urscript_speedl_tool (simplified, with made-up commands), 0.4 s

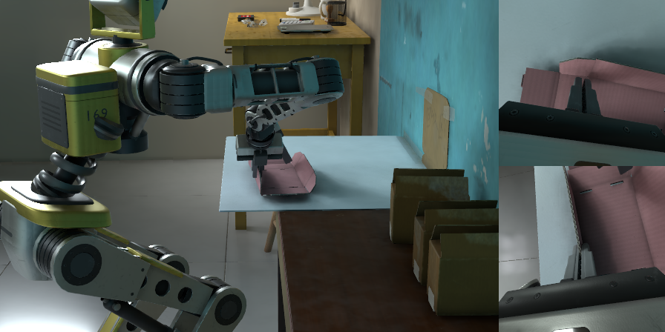R 12 594 2019, -5 83 56, 100 0 10, 2. L 93 597 2160, 46 89 4, 9 0 -100, 3. Base. Camera 631, 0 28 96, 100 1 0

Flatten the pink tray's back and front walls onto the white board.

right: speedl(in_tool([0.009, -0.024, -0.021, 0.00, 0.11, 0.01]), a=5)
right: rq_move(180)
left: speedl(in_tool([0.049, 0.139, -0.011, 0.00, 0.02, 0.00]), a=5)
left: rq_move(88)
set_base([0.000, 0.000, 0.000])
